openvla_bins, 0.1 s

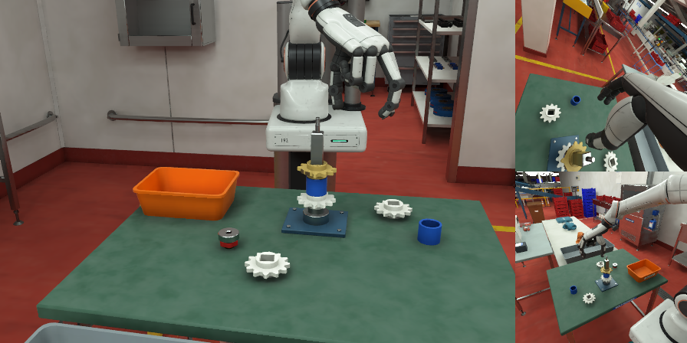R 212 -138 1023, 3 94 34, 74 21 -64, 92, tips 21 10 177, 34 123 178, 9 123 178, -14 57 94, -31 55 84. Base. Camera 517, -2 -94 -35

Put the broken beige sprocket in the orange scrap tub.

113 122 132 128 128 128 172 128 128 128 128 128 128 128 128 128 128 128 128 128 128 128 128 128 128
